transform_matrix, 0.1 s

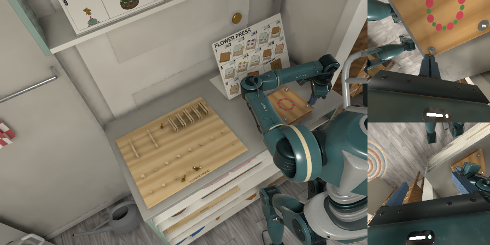R 286 -206 321, 0 0 -100, 0 100 0, 110. L 367 -48 94, -1 1 -100, 94 -34 -1, 2. Base. Camera -301 538 980, 62 0 -79, -15 -98 -12
right matrix: -1.000 0.000 0.000 0.286 0.000 1.000 0.000 -0.206 0.000 0.000 -1.000 0.321; gripper: 0.110
left matrix: 0.340 0.940 -0.009 0.367 0.940 -0.340 0.008 -0.048 0.005 -0.011 -1.000 0.094; gripper: 0.002
base: 0.000 0.000 0.000

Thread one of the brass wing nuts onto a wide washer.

right matrix: -1.000 0.001 0.000 0.286 0.001 1.000 0.000 -0.205 0.000 0.000 -1.000 0.321
left matrix: 0.321 0.947 -0.006 0.370 0.947 -0.321 0.004 -0.054 0.002 -0.007 -1.000 0.091; gripper: 0.000
